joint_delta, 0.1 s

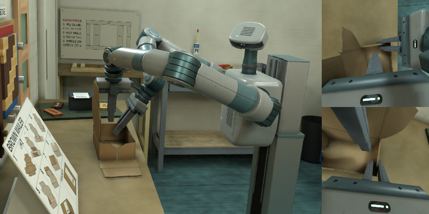R joints 118 9 -113 114 72 -71 101, 614 39 45, 58 1 -81, 13 -99 8, 16. L joints 116 27 -106 91 118 -77 -24, 636 81 112, 2 -20 -98, -99 -12 0, 0. Torso joints 559. Base. Camera 674 1583 551, -15 -96 -25, -99 14 6

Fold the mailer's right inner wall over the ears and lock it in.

R500494498497502496499495 L482467499491492534520500 B500500500
